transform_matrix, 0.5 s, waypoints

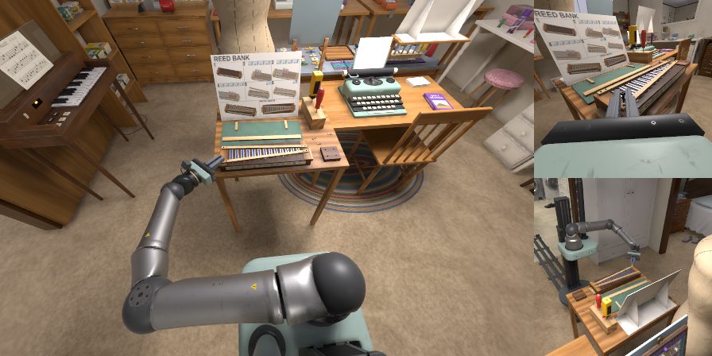R 537 285 839, 71 -70 -9, -70 -71 0, 8. Camera 4 143 1447, 57 -5 -82, -10 -100 0
matrix: 0.060 -0.704 0.708 0.537 -0.060 -0.710 -0.702 0.285 0.996 0.000 -0.085 0.839; gripper: 0.008

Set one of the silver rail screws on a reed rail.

matrix: 0.060 -0.704 0.707 0.537 -0.061 -0.710 -0.702 0.284 0.996 -0.001 -0.085 0.830; gripper: 0.000
